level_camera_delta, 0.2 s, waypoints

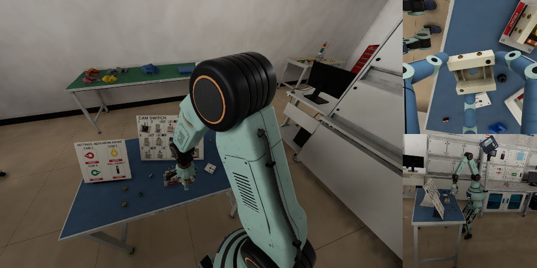R -74 638 345, 0 100 1, -11 -1 99, 65, tips 0 -40 147, 36 21 146, -35 20 146. Base. Camera 748, 0 68 74, 100 0 0

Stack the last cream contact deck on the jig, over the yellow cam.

R473472519500455500485t500506499i493495498m506496499 B500500500
